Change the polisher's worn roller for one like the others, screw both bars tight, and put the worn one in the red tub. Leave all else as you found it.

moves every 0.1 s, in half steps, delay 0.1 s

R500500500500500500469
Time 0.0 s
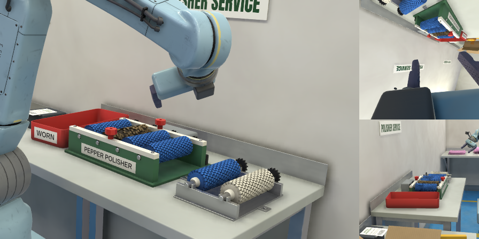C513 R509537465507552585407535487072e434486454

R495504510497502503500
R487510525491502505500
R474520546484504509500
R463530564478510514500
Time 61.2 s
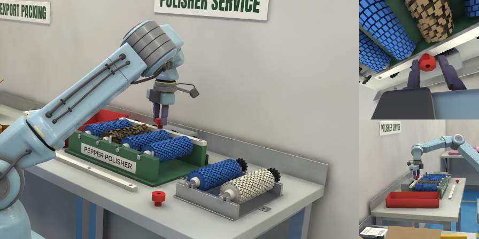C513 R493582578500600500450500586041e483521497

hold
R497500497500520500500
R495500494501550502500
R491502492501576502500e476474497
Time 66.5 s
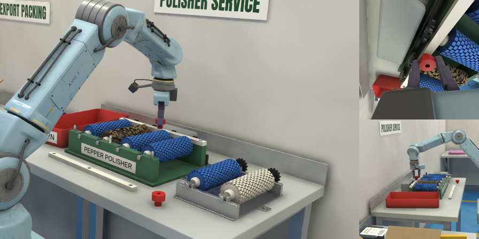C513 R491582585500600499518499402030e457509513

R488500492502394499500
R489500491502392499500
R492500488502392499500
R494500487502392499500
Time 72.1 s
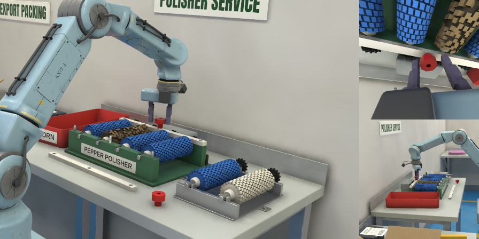C513 R495582580500600500404500527041e444507520

hold
R500500500500498500460
hold
hold
hold
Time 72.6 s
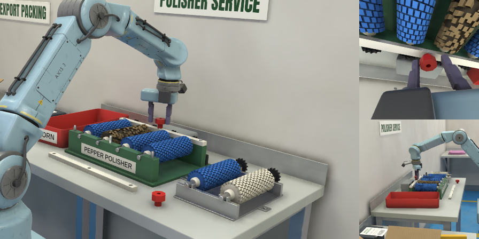C513 R495582580500600500403500526041e445507520

hold
hold
hold
hold
R503500500
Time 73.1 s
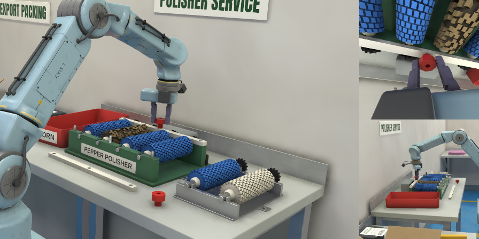C513 R495582580500600500403500526031e444507520

hold
R504500502500486500500
R505500506500458500500
R504500510499428498500
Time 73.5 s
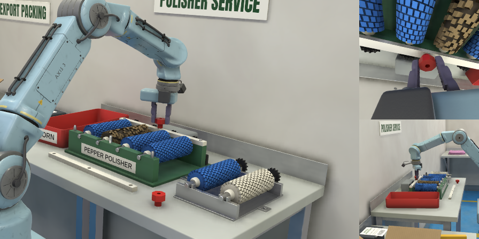C513 R495582580500600500402500517030e446507519

R501500513499406498500e526506491
R499500514499396498500
R496500514502392499500
R492500512502392499500
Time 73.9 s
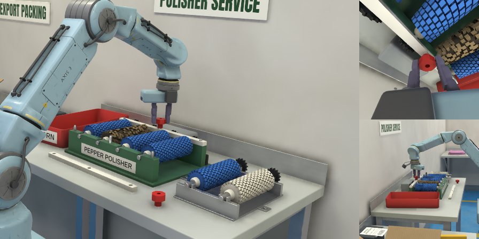C513 R495582583500600500414499448030e451508517

R489500509500392497500
R488500508502392499500
R487500503502392499500
R486500502502392499500
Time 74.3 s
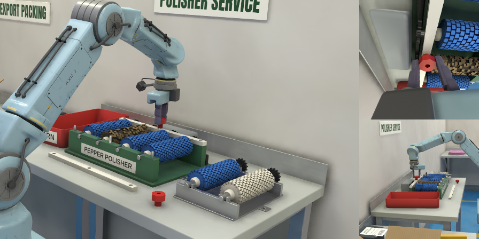C513 R492582585500600499480499402030e454509516

R486500499502392499500
R488500495502392499500
R488500492502394499500e519496476
R489500491502392499500
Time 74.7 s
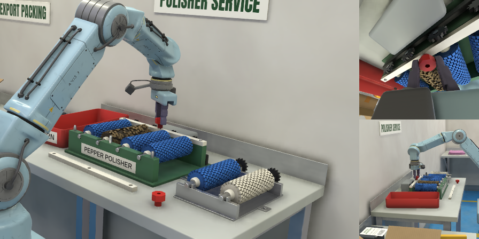C513 R489582584500600499558500419030e457508512

R491500487500390500500
R494500487500392500500
R498500486500392500500
R500500484502392499500
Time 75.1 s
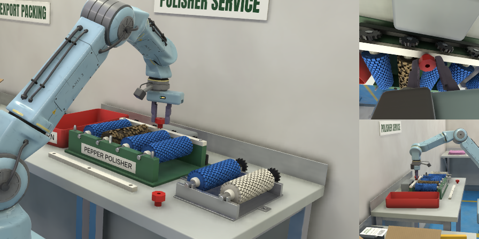C513 R488582581500600500599500487030e461508507

R504500486502394499500
R507500486499396498500e527506479
R508500488500398497500
R511500491502398499500
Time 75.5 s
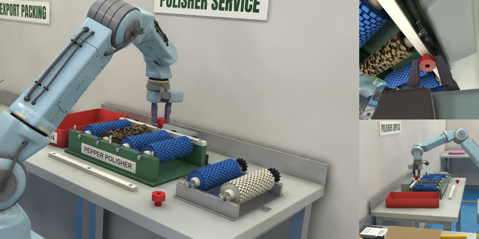C513 R488582579500600500578500563030e466508503

R512500492502400499500
R512500495502400499500e528514486
R513502499500396500500e550532481
R514502501500398500500e567548479
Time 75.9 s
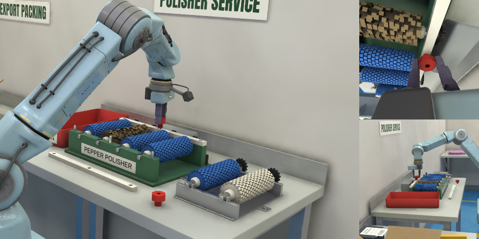C513 R491581577500600499512501599030e473512499

R513500502502408499500e552540484
R508500503502428499500e527522495
R505500503500458500500e510510499
hold
